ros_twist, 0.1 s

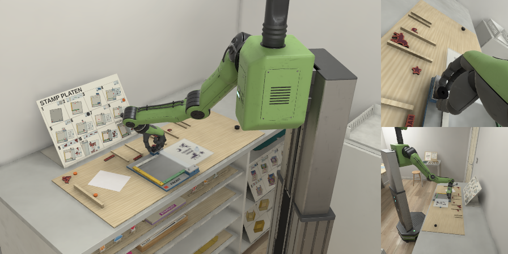R 366 -507 50, -1 -4 -100, -89 -46 3, 26, tips 12 26 124, 24 68 125, 6 66 125, -11 44 55. Base. Camera 424 1130 1067, -11 -87 -49, -99 12 2

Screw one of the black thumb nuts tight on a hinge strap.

twist: {linear: {x: -0.008, y: -0.005, z: 0.000}, angular: {x: 0.19, y: -0.06, z: 1.83}}
gripper: {position: 0.026}
thumb: {thumb_x: 0.000, thumb_y: 0.000, thumb_z: 0.000}
index: {index_x: 0.000, index_y: 0.000, index_z: 0.000}
middle: {middle_x: 0.000, middle_y: 0.000, middle_z: 0.000}
ring: {ring_x: 0.000, ring_y: 0.000, ring_z: 0.000}
cmd_vel: {linear: {x: 0.000, y: 0.000}, angular: {z: 0.00}}
